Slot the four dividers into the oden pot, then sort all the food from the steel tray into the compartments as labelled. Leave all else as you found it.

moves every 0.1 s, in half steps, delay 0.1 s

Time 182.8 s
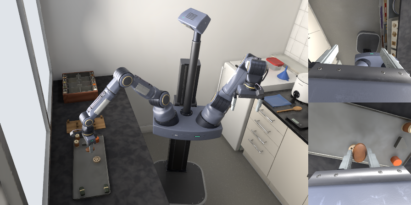C534 R414793550500600500450501587037e465681577 L620689516500600500400500501110e640658587

R470486633502514501500
R469486634500514500500
R469486634500514500500
R467488638500516500500
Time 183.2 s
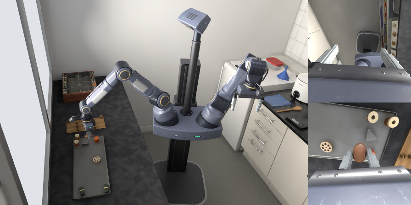C534 R407791577500600500459500591037e463678588 L620689516500600500400500501110e640658587

R469488634500514500500
R468486636502514501500
R470486637502514501500
R469488639500514500500
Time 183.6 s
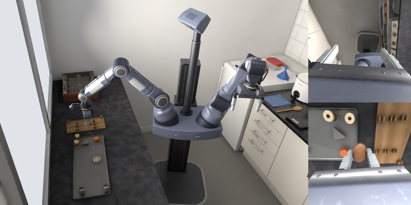C534 R400788605500600500469500595037e459679597 L620689516500600500400500501110e640658587

R468488636500514500500
R469488634500514500500
R470488633502514501500
R468488636502516501500
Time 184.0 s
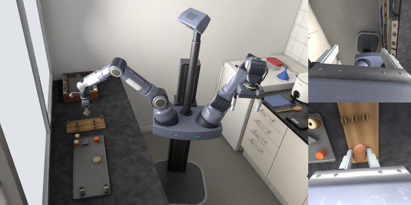C534 R393786633501600500479500598037e453685607 L620689516500600500400500501110e640658587

R468486636500516500500
R469486634499514502500
R470488633501512503500
R471488626502512501500
